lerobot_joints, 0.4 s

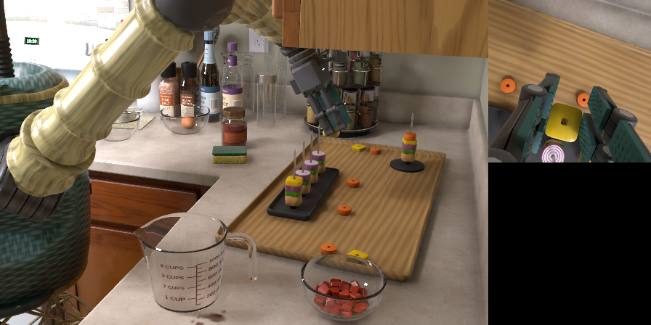R joints 149 35 45 112 100 78 102, 718 -236 1115, 36 -35 -86, -69 -73 1, 32. Torso joints 520. Base. Camera 76 -1314 1490, 34 87 -36, 93 -37 0
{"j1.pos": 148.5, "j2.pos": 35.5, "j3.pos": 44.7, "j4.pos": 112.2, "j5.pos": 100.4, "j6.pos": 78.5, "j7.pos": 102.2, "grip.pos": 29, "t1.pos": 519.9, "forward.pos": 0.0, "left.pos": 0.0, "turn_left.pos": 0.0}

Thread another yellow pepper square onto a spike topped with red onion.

{"j1.pos": 148.5, "j2.pos": 35.3, "j3.pos": 45.1, "j4.pos": 112.0, "j5.pos": 100.8, "j6.pos": 78.3, "j7.pos": 101.8, "grip.pos": 27, "t1.pos": 519.9, "forward.pos": 0.2, "left.pos": 0.0, "turn_left.pos": 0.0}
